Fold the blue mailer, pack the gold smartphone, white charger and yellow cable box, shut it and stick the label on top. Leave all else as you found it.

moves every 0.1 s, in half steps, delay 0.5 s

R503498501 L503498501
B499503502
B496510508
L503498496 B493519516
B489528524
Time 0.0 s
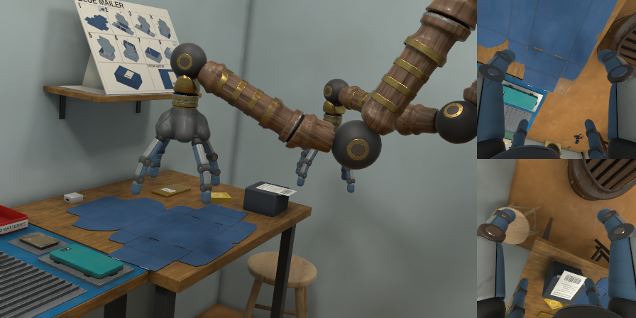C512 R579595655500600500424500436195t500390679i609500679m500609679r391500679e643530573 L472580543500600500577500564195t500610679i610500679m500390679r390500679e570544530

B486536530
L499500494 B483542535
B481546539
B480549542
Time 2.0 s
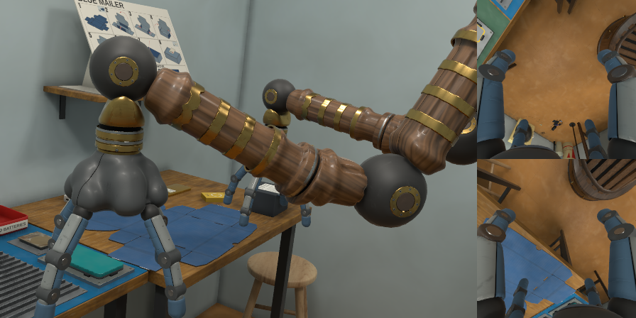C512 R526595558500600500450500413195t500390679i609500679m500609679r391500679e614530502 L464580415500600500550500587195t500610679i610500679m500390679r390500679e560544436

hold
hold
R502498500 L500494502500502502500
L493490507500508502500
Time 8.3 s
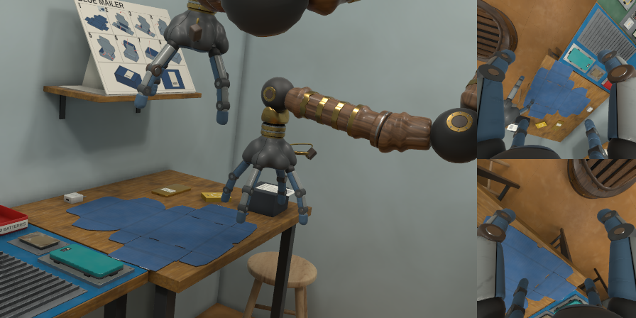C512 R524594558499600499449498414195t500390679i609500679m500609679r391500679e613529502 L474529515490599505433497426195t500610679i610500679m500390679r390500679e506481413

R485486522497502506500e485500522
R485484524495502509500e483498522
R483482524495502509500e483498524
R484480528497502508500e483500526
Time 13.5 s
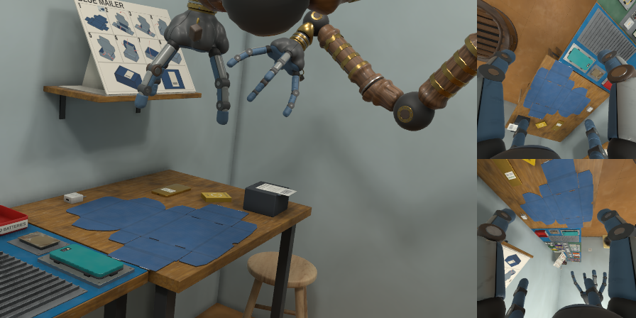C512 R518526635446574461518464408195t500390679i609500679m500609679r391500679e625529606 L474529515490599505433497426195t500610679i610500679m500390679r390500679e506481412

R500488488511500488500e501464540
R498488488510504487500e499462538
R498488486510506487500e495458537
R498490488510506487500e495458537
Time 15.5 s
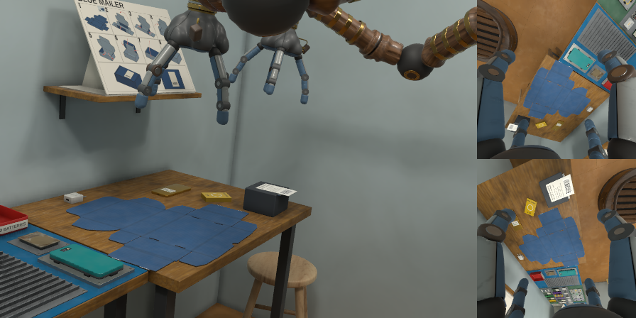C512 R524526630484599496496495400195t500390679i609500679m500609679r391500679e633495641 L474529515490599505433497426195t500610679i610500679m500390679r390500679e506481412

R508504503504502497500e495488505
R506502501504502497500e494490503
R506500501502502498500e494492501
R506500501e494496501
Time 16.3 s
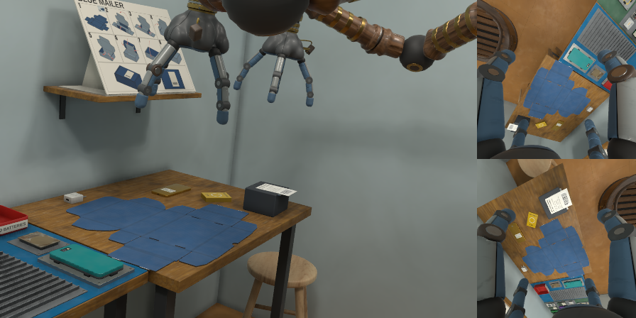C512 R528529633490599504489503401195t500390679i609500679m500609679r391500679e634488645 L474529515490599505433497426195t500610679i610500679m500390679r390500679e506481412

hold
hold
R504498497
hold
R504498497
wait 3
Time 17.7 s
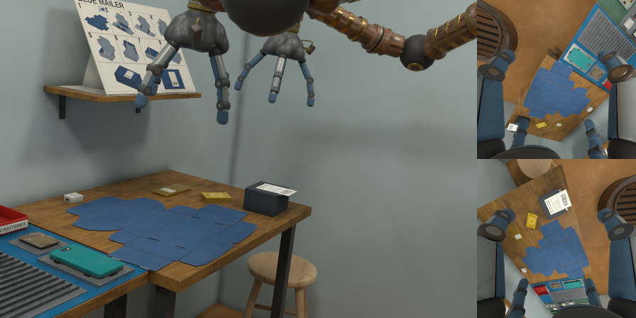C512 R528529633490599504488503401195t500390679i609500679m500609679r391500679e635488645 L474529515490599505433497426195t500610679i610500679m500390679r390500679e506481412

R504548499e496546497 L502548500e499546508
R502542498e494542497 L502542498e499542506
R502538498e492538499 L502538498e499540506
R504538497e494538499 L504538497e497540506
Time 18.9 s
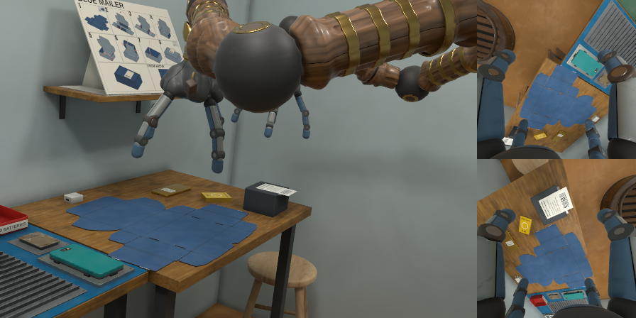C512 R528554633490599504488503401195t500390679i609500679m500609679r391500679e635512645 L474554515490599505433497426195t500610679i610500679m500390679r390500679e506505412

R502538500e494538499 L502536498e497540506
R502536498e494540499 L502536498e497540506
R504532497e492538499 L502532500e495538509
R504522499e492528501 L502522500e495528509
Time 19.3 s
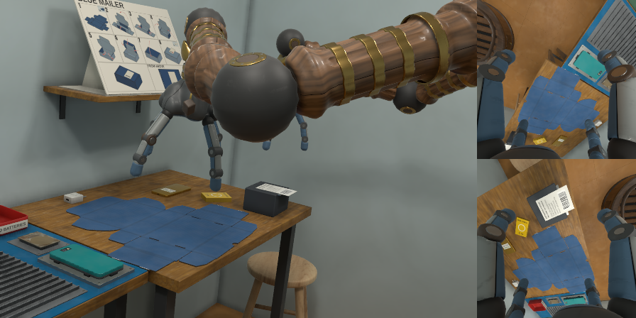C512 R528564633490599504488503401195t500390679i609500679m500609679r391500679e635522645 L474564515490599505433497426195t500610679i610500679m500390679r390500679e506514412

R502510500 L502510500e497514506
hold
hold
hold
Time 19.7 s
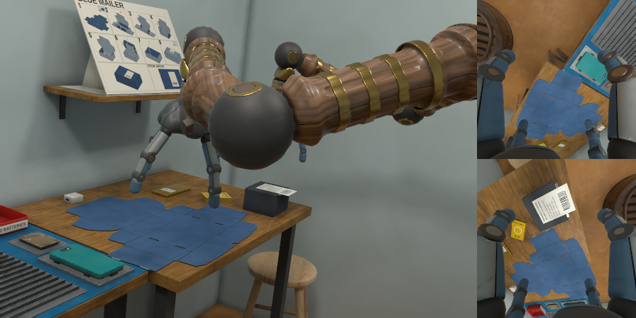C512 R528572633490599504488503401195t500390679i609500679m500609679r391500679e635530645 L474572515490599505433497426195t500610679i610500679m500390679r390500679e506523412

hold
E497500
E479498
E452495
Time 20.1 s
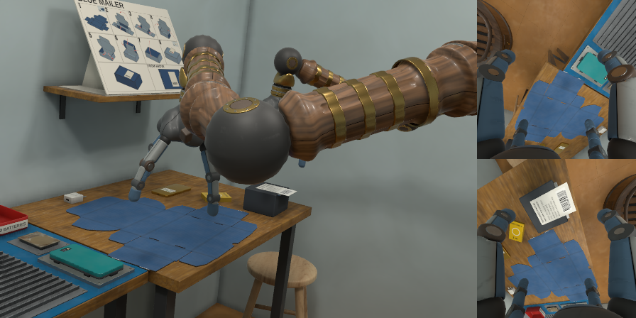C512 R528575633490599504488503401195t500390679i609500679m500609679r391500679e635534645 L474575515490599505433497426195t500610679i610500679m500390679r390500679e506527412

E429492
E423492
E440494
hold
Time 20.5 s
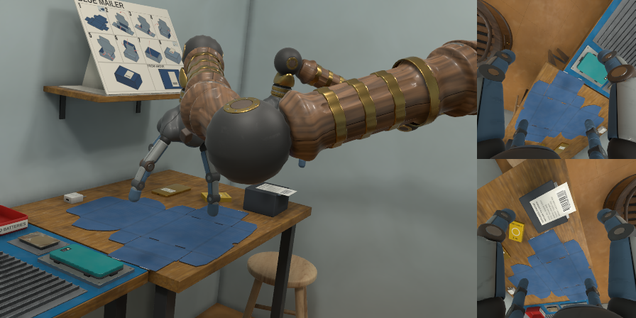C512 R528576633490599504488503401195t500390679i609500679m500609679r391500679e635534645 L474575515490599505433497426195t500610679i610500679m500390679r390500679e506527412

hold
hold
hold
hold
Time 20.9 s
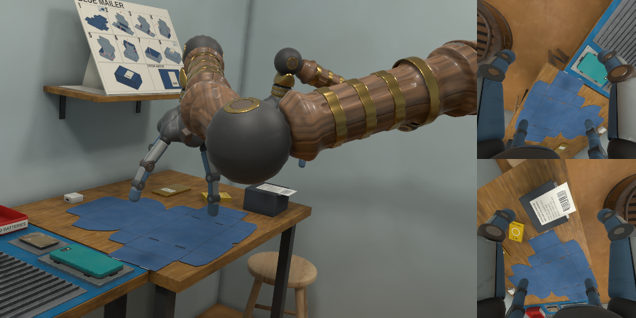C512 R528576633490599504488503401195t500390679i609500679m500609679r391500679e635534645 L474575515490599505433497426195t500610679i610500679m500390679r390500679e506527412

hold
Lt500499500i503500498m500503500r497500498
Lt500494501i515500492m500509502r485500492
Lt500468509i517500492m500520506r483500492
Lt500468508i518500491m500520505r482500491
Lt500468506i515500491m500520504r485500491
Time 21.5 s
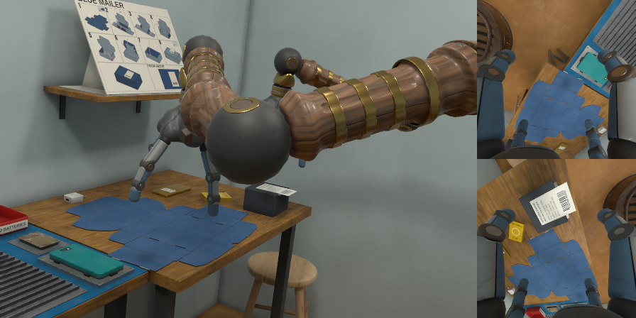C512 R528576633490599504488503401195t500390679i609500679m500609679r391500679e635534645 L474575515490599505433497426195t500610679i610500679m500390679r390500679e506527412

Lt500468502i511500492m500521503r489500492
Lt500468499i510500492m500519502r490500492
Lt500468497m500517502
Lt500469494m500517501
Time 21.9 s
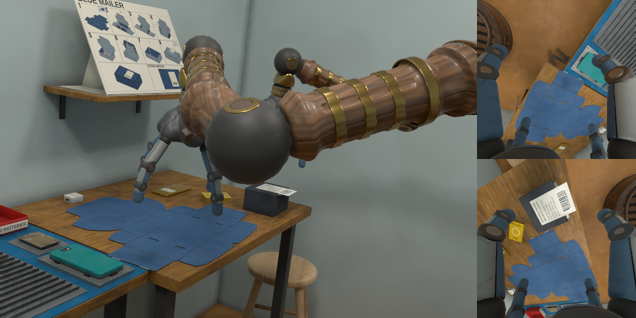C512 R528576633490599504488503401195t500390679i609500679m500609679r391500679e635534645 L474575515490599505433497426169t500591685i624500672m500403682r376500672e506527412

Lt500474494m500516500
Lt500479494m500516500
Lm500515499
Lm500515499
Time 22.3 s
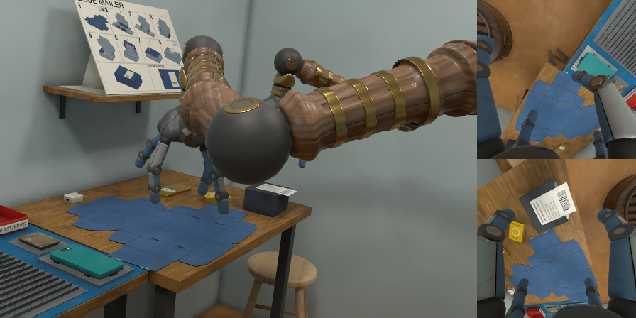C512 R528576633490599504488503401195t500390679i609500679m500609679r391500679e635534645 L474575515490599505433497426103t500550688i638500663m500427686r362500663e506527412

Lm500515498
Lm500514498
L501500497m500514498
Lm500514497
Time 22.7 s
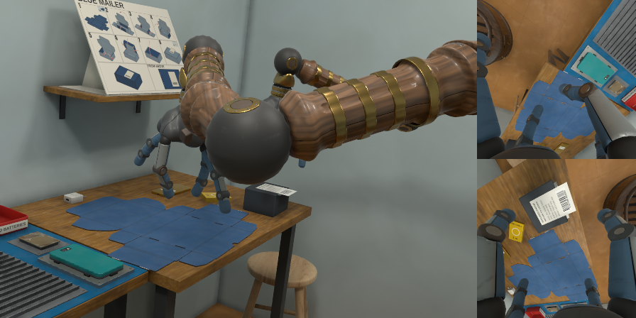C512 R528576633490599504488503401195t500390679i609500679m500609679r391500679e635534645 L474575515490599505433497426053t500518680i640500661m500446687r360500661e506527412

Lm500514497
Lm500514496
Lm500512496
hold
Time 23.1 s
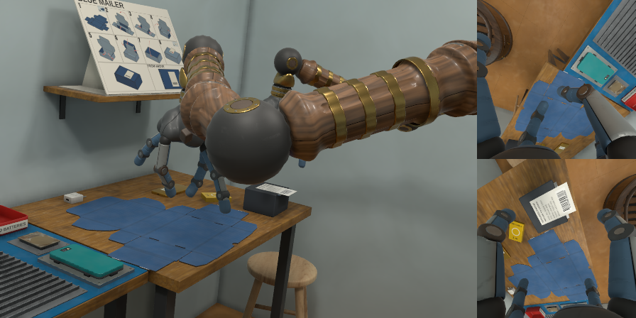C512 R528576633490599504488503401195t500390679i609500679m500609679r391500679e635534645 L474575515490599505433497426032t500515679i640500661m500463685r360500661e506527412

Rt500505501i515500493m500493502r485500493
Rt500530508i516500492m500480506r484500492
Rt500532508i516500492m500480506r484500492
Rt500532506i514500492m500480505r487500492
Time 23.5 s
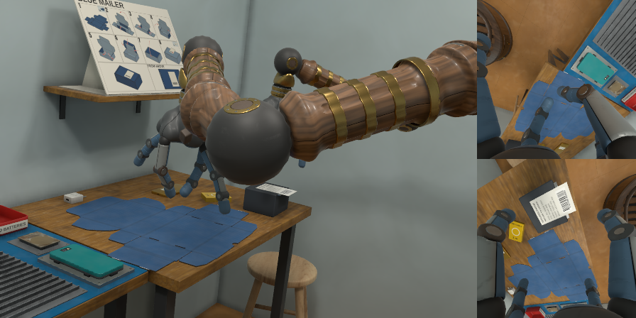C512 R528576633490599504488503401195t500390679i609500679m500609679r391500679e635534645 L474576515490599505433497426016t500515679i640500661m500480681r360500661e506527412

Rt500532502i513500491m500479503r487500491
Rt500532500i510500492m500479502r489500492
Rt500532497i508500493m500479501r491500493
Rt500531494m500481500
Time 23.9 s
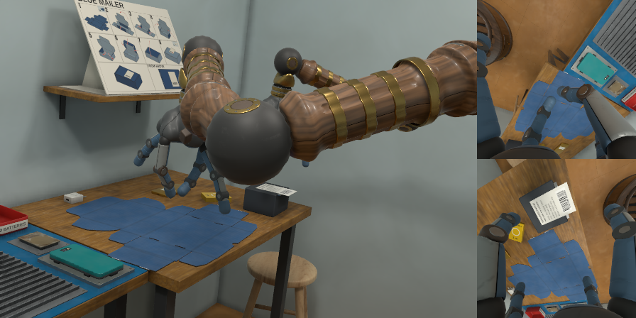C512 R528576633490599504488503401171t500407684i622500673m500598683r378500673e635534645 L474576515490599505433497426010t500515679i640500661m500485679r360500661e506527412

Rt500527494m500483500
Rt500522494m500484499
Rm500485499
Rm500485499
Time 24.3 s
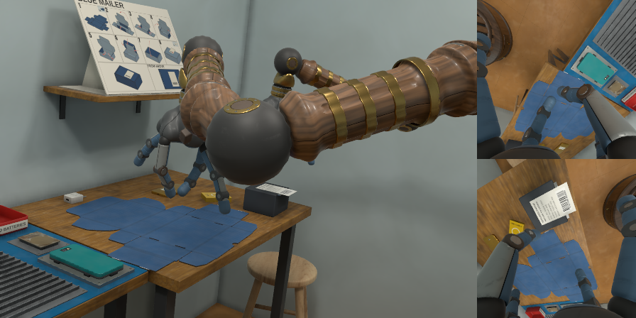C512 R528576633490599504488503401105t500449688i636500664m500573687r364500664e635534645 L474576515490599505433497426010t500515679i640500661m500485679r360500661e506527412

Rm500486499
R495502496498506496500m500486498e481488499 L497502504498500496500e491488516
R482510492495512491500m500485497e459468500 L492512514492496490500e477466533
R463528486492520482500m500485497e432448497 L480528525487490484500e471464559
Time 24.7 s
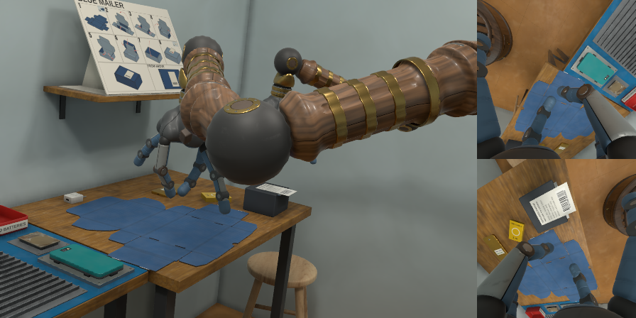C512 R528576633490599504488503401052t500482680i640500661m500553686r360500661e635534645 L474576515490599505433497426010t500515679i640500661m500485679r360500661e506527412

R446548482488530475500m500486496e404452480 L469550535484488479500e477484586
R441566480488534475500m500486496e394478458 L467568539485488476500
R446578482490530478500 L473580533486488478500
R459582484491524480500m500494498 L480584527488488482500
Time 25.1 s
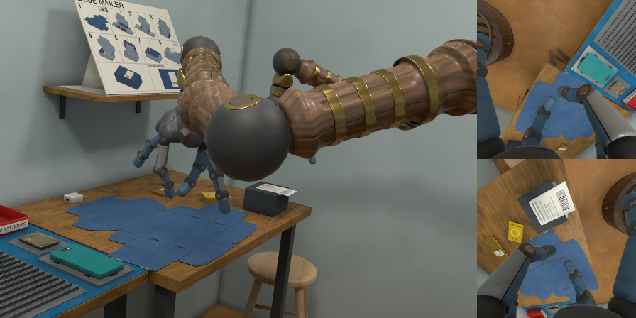C512 R527576632493600503485502401031t500485679i640500661m500536685r360500661e634533645 L474576515492600503433497426010t500515679i640500661m500485679r360500661e505526413

R468582483493522483500 L483584523491490484500
R474572487498518488500 L487572518494494489500
R482556492498512492500 L491552512495496496500
R491532496500506496500 L496530505497496499500
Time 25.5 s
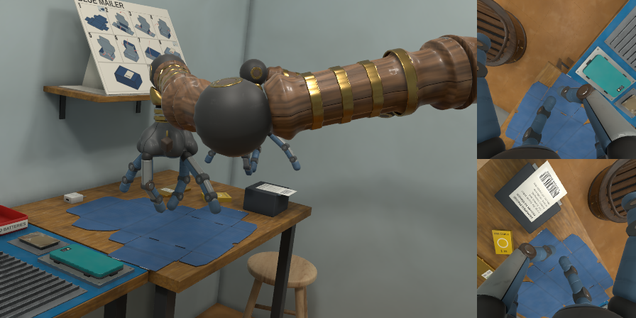C512 R516589628511599494464499407014t500485679i640500661m500519681r360500661e615525641 L467589523510599491439499421010t500515679i640500661m500485679r360500661e500522429

R499512498 L501510502500498500500
R504500498501500502500
hold
hold
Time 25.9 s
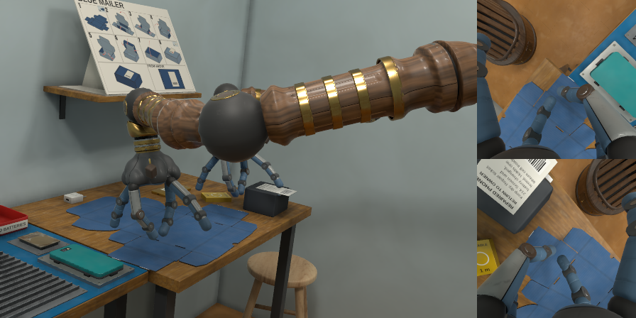C512 R509606625523596487450500413011t500485679i640500661m500515679r360500661e599528628 L464606528522596485444500417010t500515679i640500661m500485679r360500661e501528447

R502506499 L504508498e500496512
R502516499 L504518498
R504528498 L504528498
R507534496 L507534496
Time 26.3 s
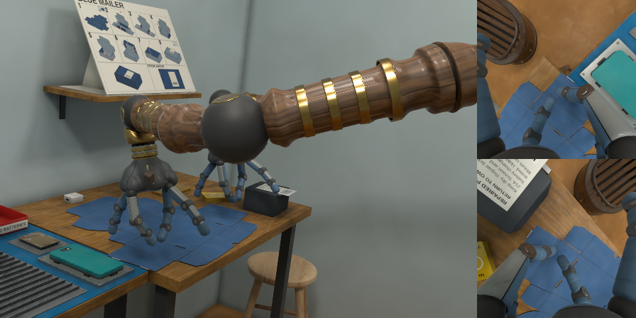C512 R508609625524596486448500414011t500485679i640500661m500515679r360500661e595529624 L463609528523596485445500416010t500515679i640500661m500485679r360500661e502529450

R516530491 L516528491
R526520486e516514507 L525518486
R537508480 L532508483500502500500
R543500474500502500500r501500501 L534502479r501500501
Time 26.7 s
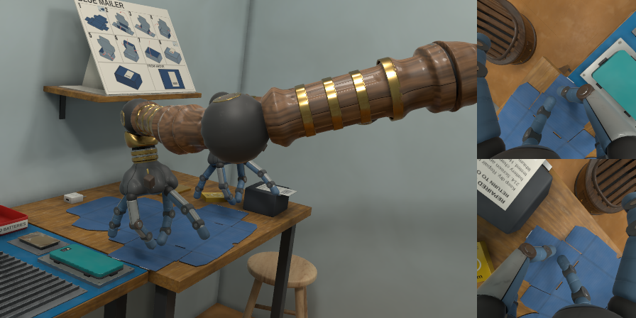C512 R508611625524596486448500414011t500485679i640500661m500515679r360500661e595530624 L463612528523596485445500416010t500515679i640500661m500485679r360500661e502529450

R544500469499504498500r503500502 L532500475499504498500r503500502
R543500470499506498500r504500503 L529500475499504498500r504500503e504504477
R540500469r505500503 L527500474499504498500r506500503e502502478
R542498468497504499500r505500503 L527500474499504498500r506500503
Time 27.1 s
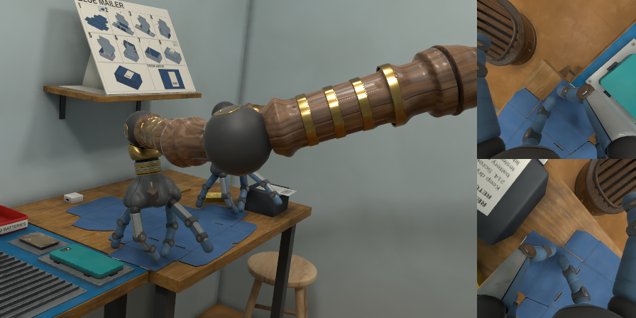C512 R512617623523596486448500414011t500485679i640500661m500515679r359500660e598534624 L467617526523596485445500416010t500515679i640500661m500485679r359500660e503533448

R543498467497504499500 L528500476499504498500
R543500470499504498500r502500501 L529500475498504496500r500499500
R541500471499504498500r498500499e523514504 L529500475498504496500r495499498
R540500469498504496500r496500498e523512504 L528500476498504496500r494500497
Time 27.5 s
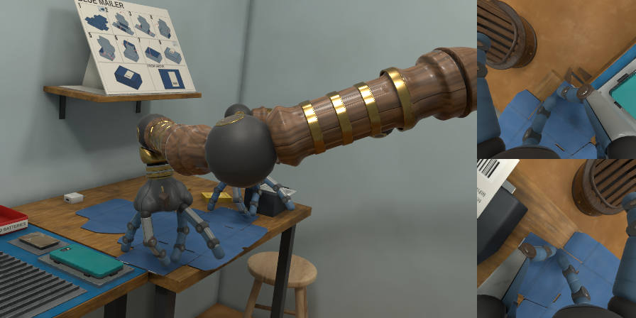C512 R521617616523596486446501416011t500485679i640500661m500515679r360500660e608539629 L473617521522596485443500418010t500515679i640500661m500485679r359500660e505536439

R540498469498504496500r494500497e521502509 L525500475498504496500r495500497
R540498469499504498500r495500497e520492516 L526500477499504498500
R532498475r499500499e516494512 L522498481497504499500r502501501
R523500483497502499500r504499503e508502502 L517498489r505501504
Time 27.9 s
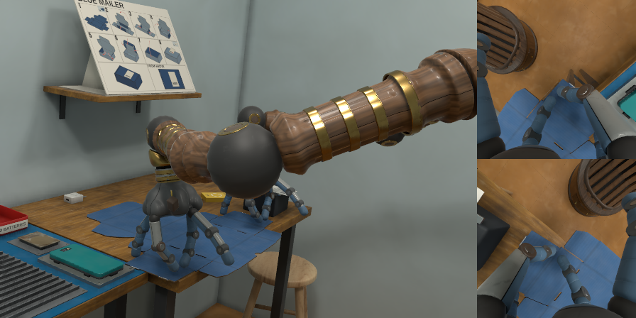C512 R530617609522597486443500418011t500485679i640500661m500515679r363500662e617545631 L479617515521597484440500420010t500515679i640500661m500485679r363500662e506538432

R512500493 L508498493r506501504
Rr506499504 Lr506501503
hold
Rr505500503 Lr505500503
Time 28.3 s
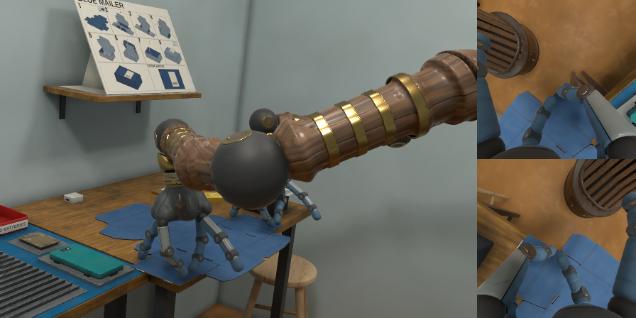C512 R538617602522596485441501419011t500485679i640500661m500515679r355500658e624546634 L484618510521596484438500422010t500515679i640500661m500485679r356500658e508539425

R502500499r506501503 Lr501499501
Lr497498499
R504494498r503502502 L502494499499500498500r495498497
R503482496r499501500 L498478501501500497500r494498496
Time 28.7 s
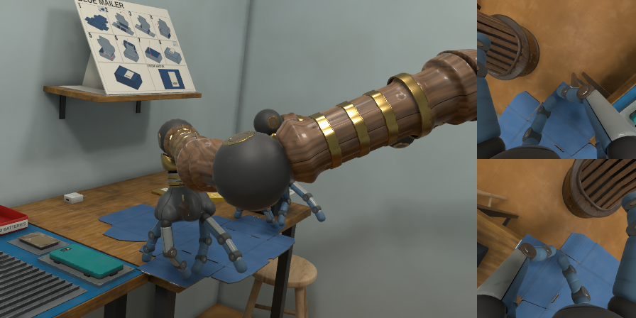C512 R540617601521596484440500420011t500485679i640500661m500515679r358500659e627546635 L485617509521596483438500422010t500515679i640500661m500485679r361501661e508539424

R501474486500494500500r494501497e484482504 L484466509504496500500
R500472466501486502500r496499498e478468510 L459464520514488504500r500501500
R500480445500480504500e472468507 L439468529521482509500r502501502
R498494435502476508500e473484497 L426476532526480511500r503501502
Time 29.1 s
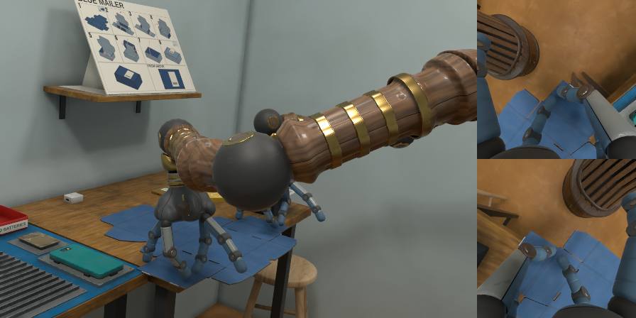C512 R540617601521597484440500420011t500485679i640500661m500515679r364500663e627546635 L485617509521596483438500422010t500515679i640500661m500485679r361500661e508539424

R498502430502474508500 L420484533529478511500
R495504429502472508500 L419486531529476511500e505508497
R494506430502472508500 L421486530530476513500e506508494
R491504430502472508500 L424488528530476513500
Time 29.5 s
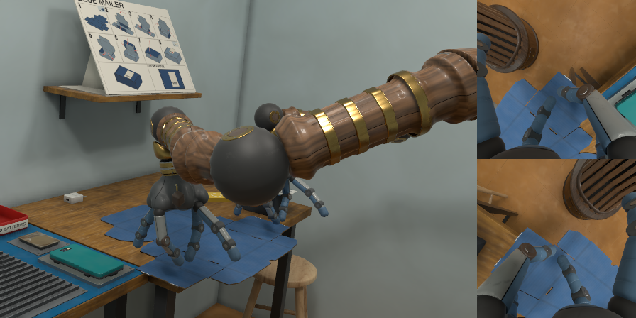C512 R539612596521597486446500416011t500485679i640500661m500515679r359501660e625543637 L479611513520598491442504418010t500515679i640500661m500485679r357499659e507538423

R490504432503472510500 L425490525530474513500
R488504433503472510500 L426490523530474513500
R490510444502476508500 L428490524530476513500
R492518461501484506500 L430492523528476514500e513524499
